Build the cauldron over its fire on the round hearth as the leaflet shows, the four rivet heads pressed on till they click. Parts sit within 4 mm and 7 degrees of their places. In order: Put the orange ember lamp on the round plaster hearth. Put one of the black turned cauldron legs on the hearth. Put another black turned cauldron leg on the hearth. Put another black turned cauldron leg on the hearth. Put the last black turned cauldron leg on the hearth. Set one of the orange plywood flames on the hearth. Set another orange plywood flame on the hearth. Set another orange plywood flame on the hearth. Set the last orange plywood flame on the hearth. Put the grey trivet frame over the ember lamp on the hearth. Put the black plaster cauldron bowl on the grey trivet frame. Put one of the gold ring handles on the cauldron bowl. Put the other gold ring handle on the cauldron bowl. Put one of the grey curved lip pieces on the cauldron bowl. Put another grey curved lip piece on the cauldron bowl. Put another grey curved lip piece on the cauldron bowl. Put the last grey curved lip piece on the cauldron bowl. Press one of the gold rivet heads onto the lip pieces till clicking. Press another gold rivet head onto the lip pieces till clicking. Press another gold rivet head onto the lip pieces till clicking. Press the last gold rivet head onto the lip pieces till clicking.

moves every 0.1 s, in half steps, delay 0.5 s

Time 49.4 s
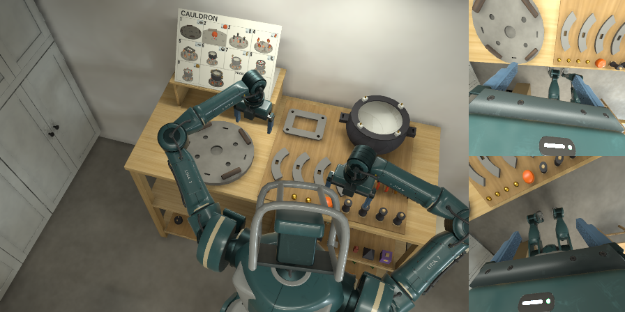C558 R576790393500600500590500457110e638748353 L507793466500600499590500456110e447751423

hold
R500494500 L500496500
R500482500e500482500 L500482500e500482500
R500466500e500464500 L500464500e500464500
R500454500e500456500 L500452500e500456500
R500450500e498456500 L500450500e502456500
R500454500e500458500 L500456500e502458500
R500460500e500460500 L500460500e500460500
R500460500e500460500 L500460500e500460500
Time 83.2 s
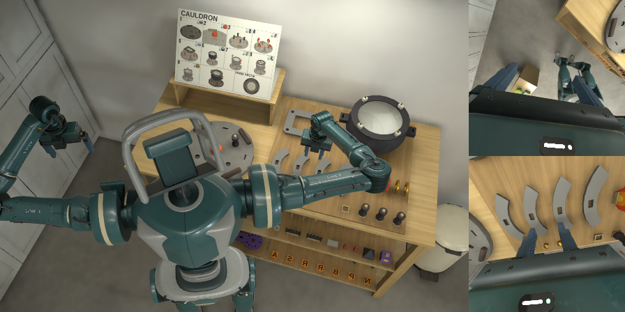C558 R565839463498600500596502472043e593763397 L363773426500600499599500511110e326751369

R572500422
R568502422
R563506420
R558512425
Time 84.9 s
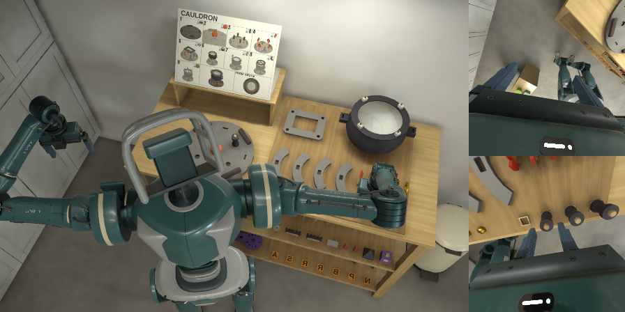C558 R609847417498600499596501472043e591745363 L363773426500600499599500511110e326751369

R500530500
R500526500
R500514498
hold
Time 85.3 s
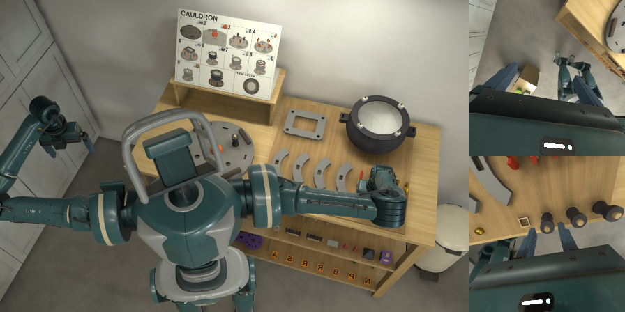C558 R608851418498600500596501473043e591746363 L363773426500600499599500511110e326751369

hold
R500500500500500500460
R500500502500500500460
R500500502500500500460
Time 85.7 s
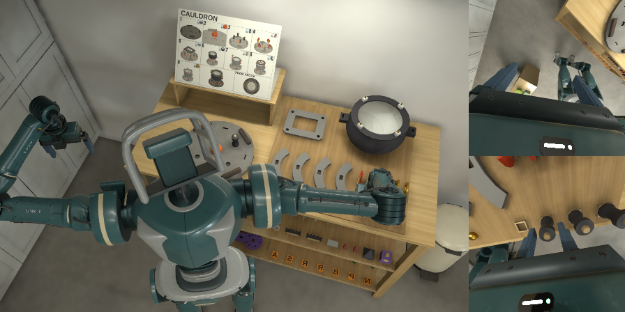C558 R608857417498600500596501473043e592749367 L363773426500600499599500511110e326751369

R500500500500500500467
hold
hold
hold
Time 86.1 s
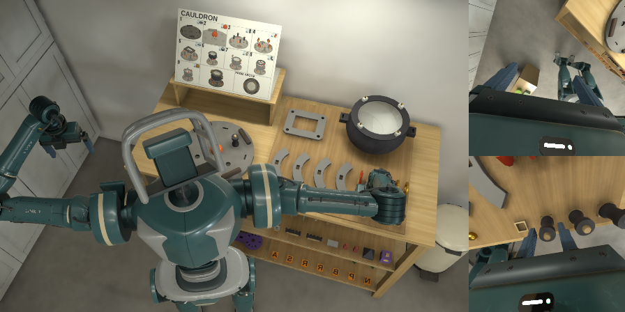C558 R608857417498600500596501473037e592749367 L363773426500600499599500511110e326751369

hold
R500486500
R500472502
R497460506
R489454517
R473460540
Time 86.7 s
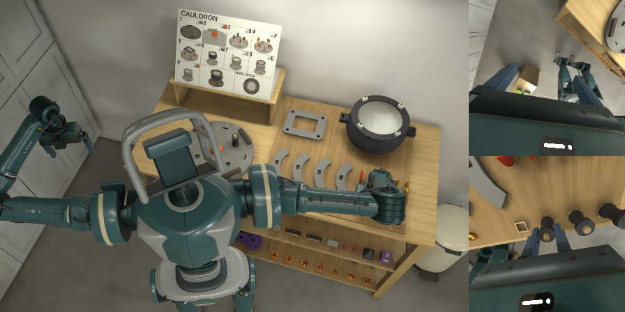C558 R608857417498600500596501473029e592749367 L363773426500600499599500511110e326751369

R457470564
R445482579
R437490584
R431494582
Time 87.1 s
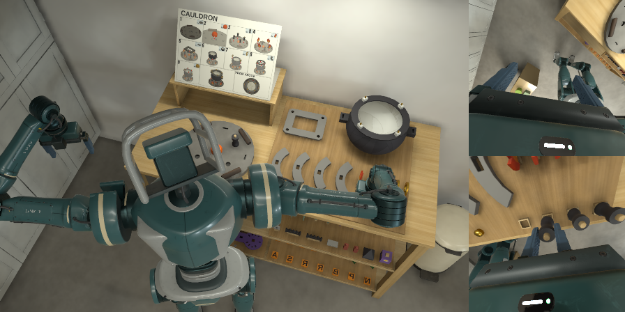C558 R608850419499600500596501473029e592747364 L363773426500600499599500511110e326751369

R427494581
R424496577
R422496573
R419496567
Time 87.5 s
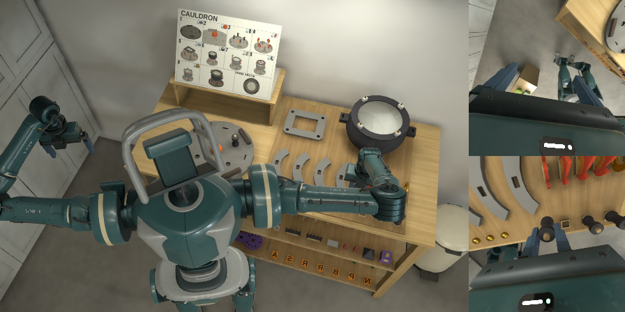C558 R598844433499600499596501473029e593748369 L363773426500600499599500511110e326751369

R413496564
R409496558
R406496552
R406496546
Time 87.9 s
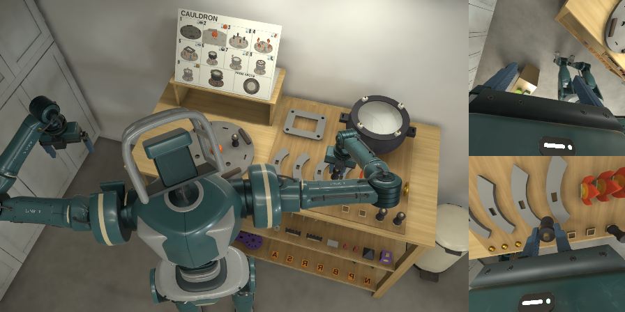C558 R581843450499600499596501473029e594755382 L363773426500600499599500511110e326751369

R401494543e472526575
R399494535
R398494529
R396496523500502502500
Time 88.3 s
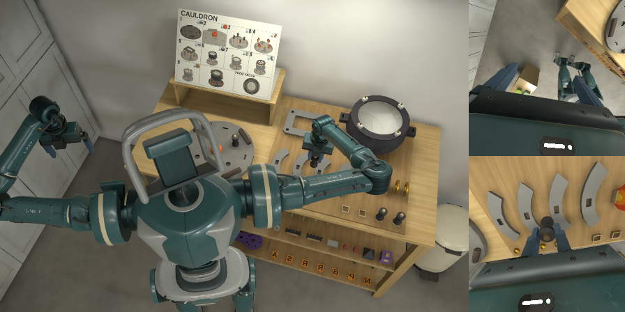C558 R562842464499600499596501473029e593763397 L363773426500600499599500511110e326751369

R395496517
R393496511
R394496505e443516565
R392496501
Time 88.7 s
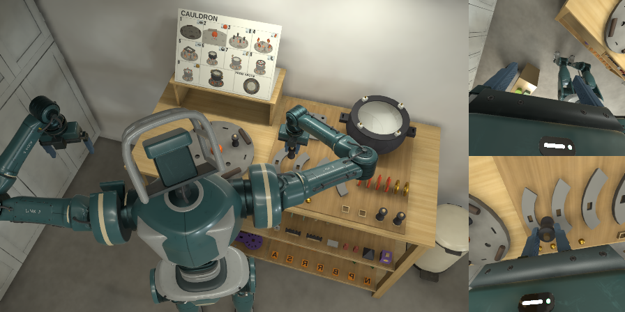C558 R540841472499600499596501473029e587769413 L363773426500600499599500511110e326751369

R393496495
R395498491
R396504487
R410514486
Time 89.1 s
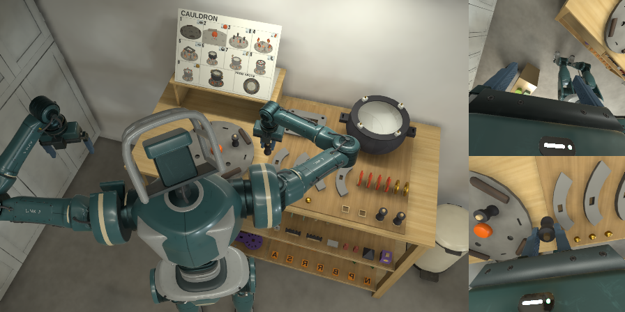C558 R517840476498600499596501472029e577775428 L363773426500600499599500511110e326751369

R429524486e442516529
R457536492500498500500
R482544498
R494540497
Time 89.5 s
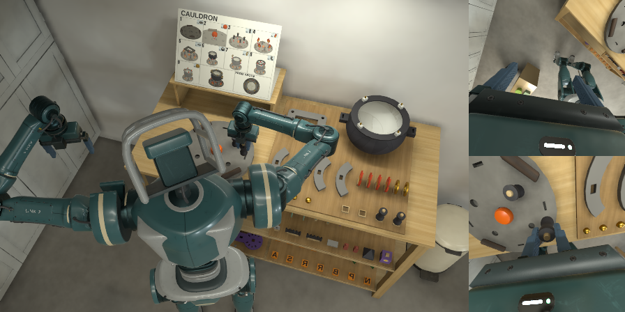C558 R493839475498600499596501472029e563779441 L363773426500600499599500511110e326751369

R500526498
R500512500
hold
hold
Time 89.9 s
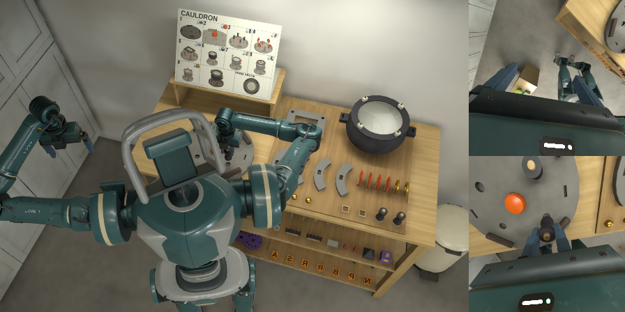C558 R480846472499600499596501473029e551783447 L363773426500600499599500511110e326751369

hold
hold
R502502500
R502506500
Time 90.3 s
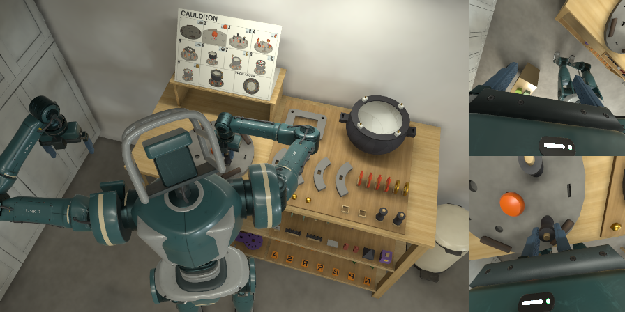C558 R480851472498600499596501473029e550786446 L363773426500600499599500511110e326751369

R502510500502500502500
R500512500
R500512500
R498510498
R500512498
R500512500
R500510500
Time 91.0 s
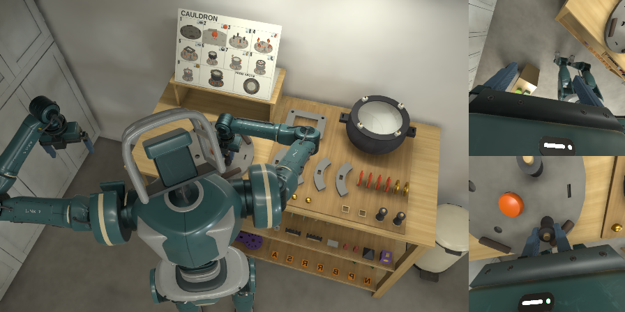C558 R480852472498600499596502473029e551787446 L363773426500600499599500511110e326751369

R500508500
hold
hold
R500500500
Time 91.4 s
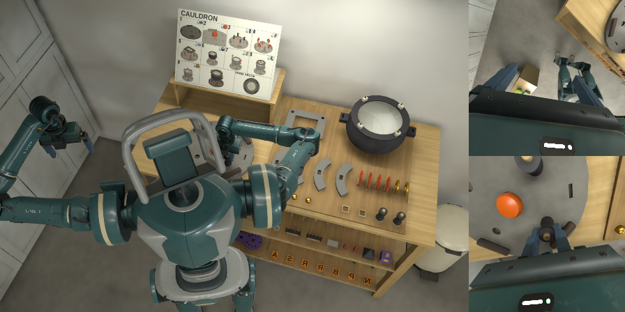C558 R480854472498600500596502473029e551788446 L363773426500600499599500511110e326751369

hold
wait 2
R500500500500500500514
hold
hold
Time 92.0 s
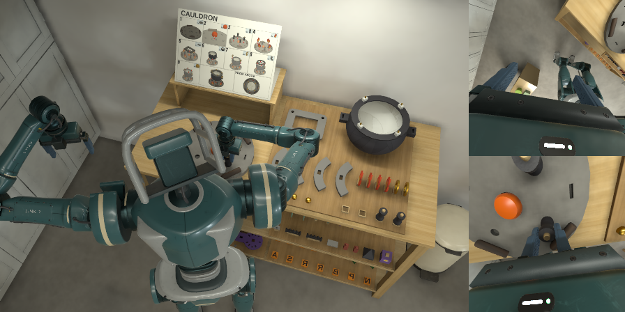C558 R480855472498600500596502473029e550789445 L363773426500600499599500511110e326751369

hold
hold
hold
R500490502
R500476502
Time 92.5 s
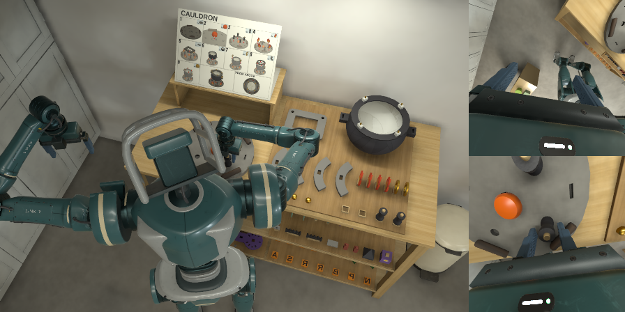C558 R480856472498600500596502473043e550789445 L363773426500600499599500511110e326751369

R500454500
R504440500
R527446506
R553462509
R579474513
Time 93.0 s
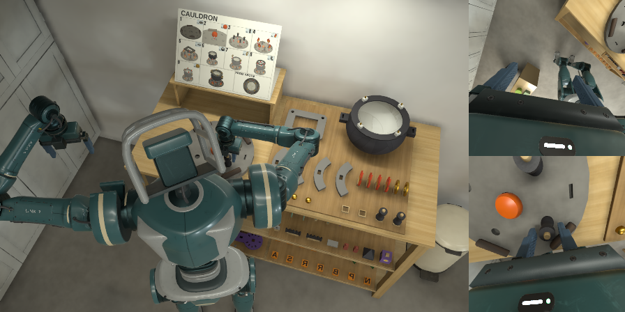C558 R480854472498600500596502473043e550788445 L363773426500600499599500511110e326751369

R597486512498502500500
R607492509e572476450
R607498505e566472448
R606500501
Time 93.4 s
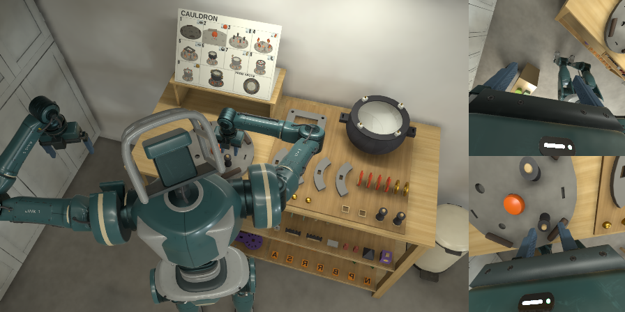C558 R484843473498600500596502473043e554784446 L363773426500600499599500511110e326751369

R608500497
R608498493
R607498489
R605500483500500498500
